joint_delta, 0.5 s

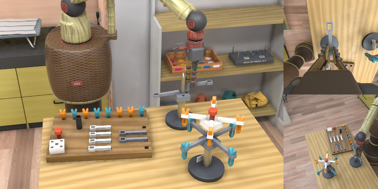R joints -46 42 15 58 0 64 -53, 561 548 212, 0 0 -100, 99 16 0, 11. Torso joints 276. Camera 1973 252 1059, -84 5 -54, 6 100 0

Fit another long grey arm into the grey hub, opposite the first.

R500503505502500489501495
